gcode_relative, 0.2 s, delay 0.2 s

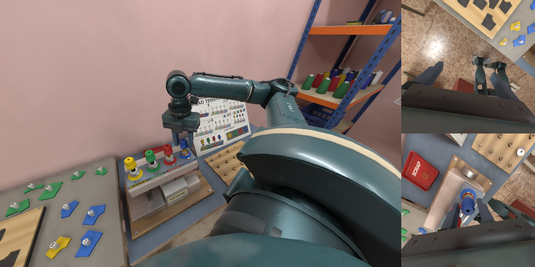R 360 -311 1021, 0 1 -100, -90 -43 0, 41. L 323 329 1112, 0 0 -100, 0 -100 0, 110. Base. Head -51 37. Camera 84 -68 1339, 50 -62 -60, -78 -63 0

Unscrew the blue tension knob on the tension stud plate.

T1 G91 G1 X0.0 Y0.0 Z0.0 A0.0 B0.0 C0.0 S0.7
